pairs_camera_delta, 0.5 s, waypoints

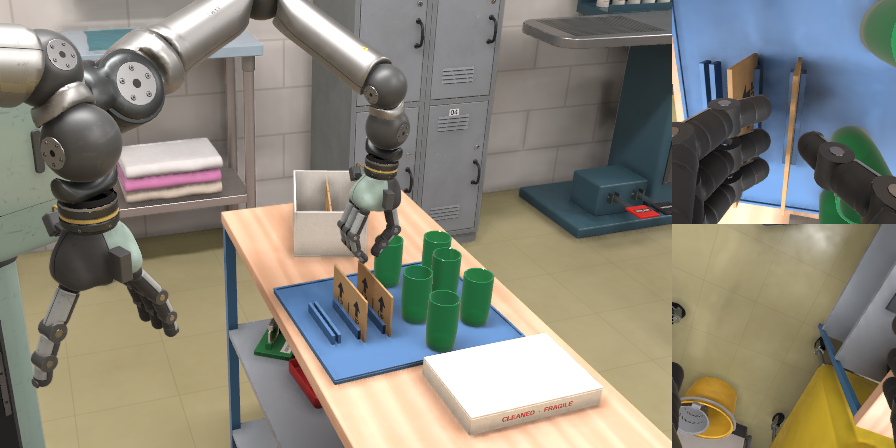R -255 130 893, -3 90 44, 66 -31 69, 126, tips 0 -75 145, 23 74 147, 0 74 147, -23 74 147. L 58 45 1493, -13 91 40, 91 -4 40, 17, tips 0 18 145, 23 -17 147, 0 -16 147, -23 -16 147. Base. Camera 1569, 3 -90 -44

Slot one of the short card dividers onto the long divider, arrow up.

R: position x=+0 y=+0 z=+0 rotation rx=+0.0 ry=+0.0 rz=-0.1 | L: position x=-1 y=+40 z=+20 grip=-1 thumb thumb_x=+0 thumb_y=-1 thumb_z=+0 index index_x=+0 index_y=+1 index_z=+0 middle middle_x=+0 middle_y=+1 middle_z=+0 ring ring_x=+0 ring_y=+1 ring_z=+0 | base forward=+0 left=+0 turn_left=+0.0
